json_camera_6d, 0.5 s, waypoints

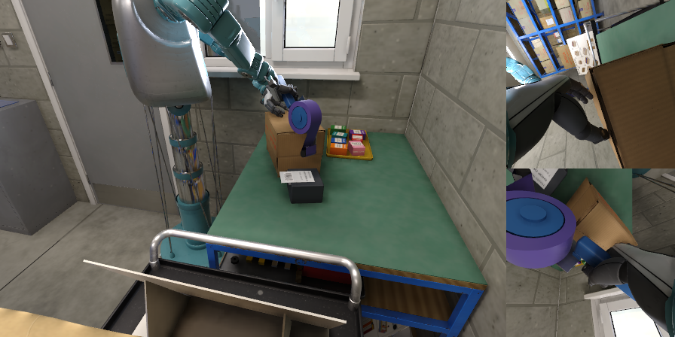R 167 -278 986, 97 -11 23, -15 49 86, 0, tips 34 70 102, 20 34 93, 7 35 67. L 137 -247 1205, 78 60 -17, 47 -38 80, 70, tips 15 -4 124, 21 -89 126, 4 -90 125. Base. Camera 1409, -3 -87 -49
{"right": {"position": [0.167, -0.278, 0.986], "rotation": [0.206, 0.866, -0.456, -0.148, 0.488, 0.860], "gripper": 0.000, "thumb": [0.034, 0.070, 0.102], "index": [0.020, 0.034, 0.093], "middle": [0.007, 0.035, 0.067]}, "left": {"position": [0.137, -0.247, 1.205], "rotation": [-0.410, 0.705, 0.578, 0.466, -0.383, 0.797], "gripper": 0.070, "thumb": [0.015, -0.004, 0.124], "index": [0.021, -0.089, 0.126], "middle": [0.004, -0.090, 0.125]}, "base": [0.000, 0.000, 0.000]}

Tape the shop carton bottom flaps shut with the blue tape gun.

{"right": {"position": [0.197, -0.292, 0.967], "rotation": [0.136, 0.948, -0.289, -0.068, 0.300, 0.952], "gripper": 0.000, "thumb": [0.029, 0.084, 0.090], "index": [0.018, 0.030, 0.088], "middle": [0.006, 0.037, 0.058]}, "left": {"position": [0.138, -0.245, 1.206], "rotation": [-0.424, 0.696, 0.579, 0.460, -0.385, 0.800], "gripper": 0.067, "thumb": [0.019, -0.007, 0.125], "index": [0.023, -0.087, 0.126], "middle": [0.004, -0.090, 0.125]}, "base": [0.000, 0.000, 0.000]}
